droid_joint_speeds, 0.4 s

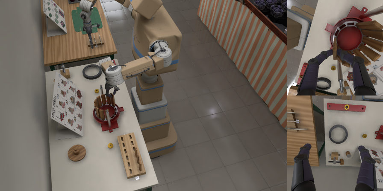R joints 119 45 -128 107 -68 14 58, 380 -351 314, 0 0 -100, 0 100 0, 126, tips 0 -74 146, 0 74 147. L joints 85 11 -111 100 -70 -9 28, 325 122 175, 0 0 -100, 87 49 0, 4, tips 0 11 146, 0 -10 146. Torso joints 659. Base. Camera 456 1266 1537, -20 -61 -77, -96 29 1

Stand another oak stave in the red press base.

[0.00, 0.00, 0.00, 0.00, 0.00, 0.00, 0.00, 0.00, 0.000, 0.000, 0.000, 0.000, 0.000, 0.000, 0.00, 0.02, 0.00, 0.01, 0.00, -0.01, 0.00, 1.00, 0.000, 0.000, 0.000, 0.000, 0.000, 0.000, 0.000, 0.000, 0.000, 0.000]
